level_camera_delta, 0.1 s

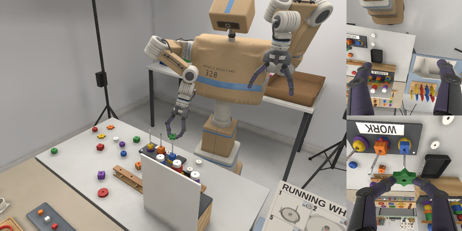R 8 653 965, -26 90 -35, 80 0 -60, 29, tips 0 -23 146, 0 22 146. L 369 346 827, -1 100 -2, 90 0 -44, 126, tips 0 75 146, 0 -74 147. Base. Camera 1630, 1 49 87, 100 -1 0

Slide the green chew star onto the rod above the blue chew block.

R500501500500500500486t500514495i500480493 L500500500 B500500500
